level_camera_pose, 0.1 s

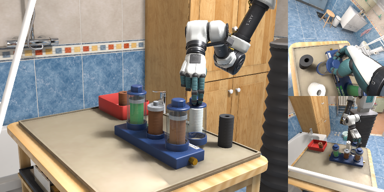R 168 276 1028, 0 100 0, -20 0 -98, 29, tips 15 25 124, 23 67 125, 6 71 126, -10 43 56, -22 41 51. Base. Camera 1244, 0 25 97, 100 0 0
R542569507500600500480500402029t500500500i500500500m500500500r500500500l500500500 B500500500

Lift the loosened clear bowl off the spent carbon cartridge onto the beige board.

R542572507500600500480500402029t500499500i500501500m500502500r499500500
